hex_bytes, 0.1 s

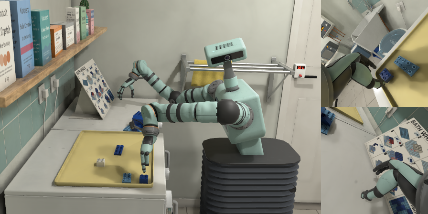R -183 600 2105, 1 100 0, -85 1 -53, 64, tips 13 1 104, 18 78 105, 3 78 105. L -36 612 1220, 0 100 1, 7 -1 100, 24, tips 13 -14 105, 13 -64 105, 5 -37 62. Base. Camera 1527, 1 30 95, 100 -4 0

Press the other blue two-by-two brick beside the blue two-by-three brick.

80080080080080080033B8008008008008008008008008007FF7EA82C7FF7F67DEB35800800800800800800800800800800800800
